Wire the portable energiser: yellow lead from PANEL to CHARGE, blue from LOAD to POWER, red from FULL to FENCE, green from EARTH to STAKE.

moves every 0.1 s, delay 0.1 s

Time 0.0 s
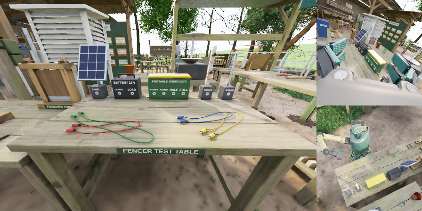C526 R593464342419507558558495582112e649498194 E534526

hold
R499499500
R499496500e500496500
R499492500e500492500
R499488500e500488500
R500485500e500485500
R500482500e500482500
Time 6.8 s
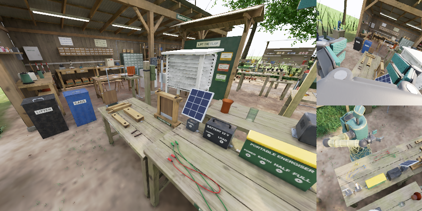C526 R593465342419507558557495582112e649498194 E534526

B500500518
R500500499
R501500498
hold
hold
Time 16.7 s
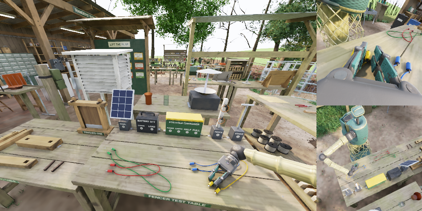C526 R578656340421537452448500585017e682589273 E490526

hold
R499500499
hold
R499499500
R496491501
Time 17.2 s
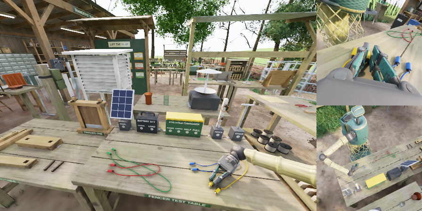C526 R577656340421537452448500585013e682589273 E490526

R491482503
R480475508501501499500
R467472514501504498500
R455474519502508496500
R447478522503513495500
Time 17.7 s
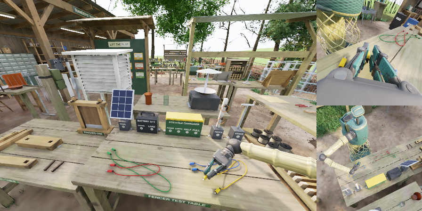C526 R567645344420539455451500587013e681584277 E490526

R445482522503517493500
R445486523503520492500
R444489524503523492500
R444491525502523493500
R450492522501521494500
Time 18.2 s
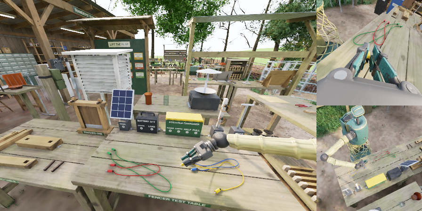C526 R537637356416552484482501598013e674565294 E490526

R456494520501520495500e471459536
R461496518501519496500
R464497517500517497500
R465497517500516497500
R465497517500516497500
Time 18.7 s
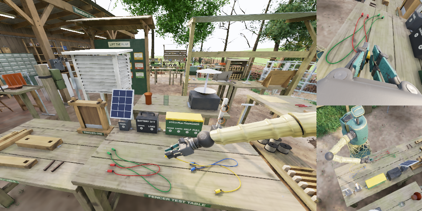C526 R515635366420559512515501599013e656540314 E490526

R464498517500517498500
R464499518500517498500e437460535
R462499520499518498500e437469534
R457499524499521499500e436480535
R453500526500524499500e431488537
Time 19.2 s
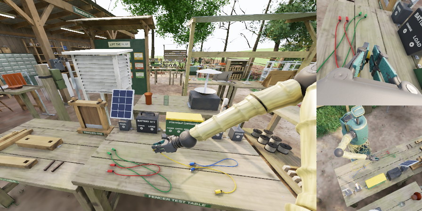C526 R495634376430563534545501590013e625518333 E490526

R450501528501525499500
R450501527502525500500
R450501527503525502500
R451501527503525503500e418501522
R451502528504524503500
